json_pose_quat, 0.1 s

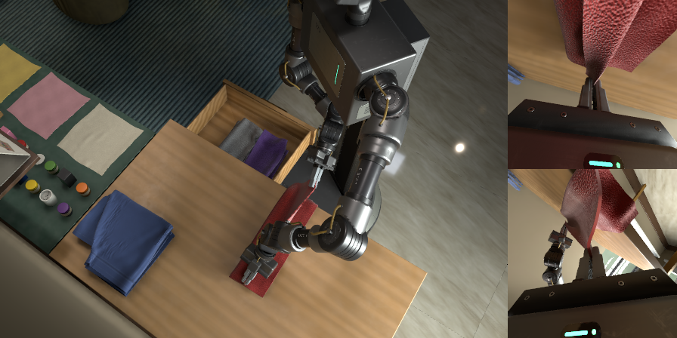R 227 198 879, 64 69 -35, -64 23 -73, 3. L 576 427 864, 58 24 -78, -50 86 -11, 4. Base. Camera 667 834 2482, -15 -43 -89, -93 37 -3
{"right": {"position": [0.227, 0.198, 0.879], "rotation": [0.571, -0.622, 0.535, -0.022], "gripper": 0.003}, "left": {"position": [0.576, 0.427, 0.864], "rotation": [0.331, -0.263, 0.905, 0.038], "gripper": 0.004}, "base": [0.000, 0.000, 0.000]}

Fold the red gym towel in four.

{"right": {"position": [0.222, 0.205, 0.869], "rotation": [0.565, -0.664, 0.485, -0.063]}, "left": {"position": [0.573, 0.432, 0.858], "rotation": [0.332, -0.263, 0.905, 0.036], "gripper": 0.000}}
